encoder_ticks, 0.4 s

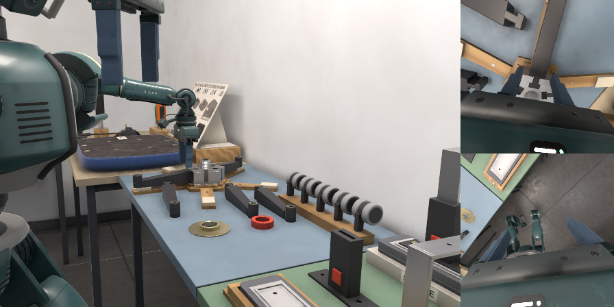R joints 151 46 -117 105 -47 99 -127, 358 -213 385, 0 0 -100, 0 -100 0, 110. L joints 83 115 -93 99 -89 81 17, 209 618 90, -2 0 -100, -55 84 1, 54. Torso joints 321. Base. Camera 539 -689 391, -13 97 -20, 99 14 1
3762,2569,718,3246,1515,3178,604,110,2989,3362,989,3179,1041,2970,2239,54,321,0,0,2048

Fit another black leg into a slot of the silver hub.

3761,2570,717,3248,1514,3177,604,110,2982,3295,1089,3178,1053,3058,2477,47,321,0,0,2048
